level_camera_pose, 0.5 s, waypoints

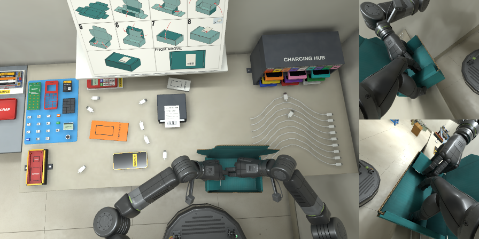R 251 1147 32, -1 100 1, -100 -1 3, 78, tips 15 0 125, 24 93 125, 6 94 125, -10 40 66, -21 39 59. L 126 1121 20, 4 100 -1, -100 4 0, 49, tips 15 -20 124, 24 -83 125, 6 -85 125, -10 -40 65, -21 -39 59. Base. Camera 1984, 0 98 22, 100 0 0
R563787258499600501400499503078t500500500i500500500m500500500r500500500l500500500 L531780255504600499400504500049t500500500i500500500m500500500r500500500l500500500 B500500500

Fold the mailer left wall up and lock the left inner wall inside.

R563790258502600500400502503084t501499500i500501500m499510502 L530782255498600499400498500028t500493499i500505500m500504500r500499498l500499498
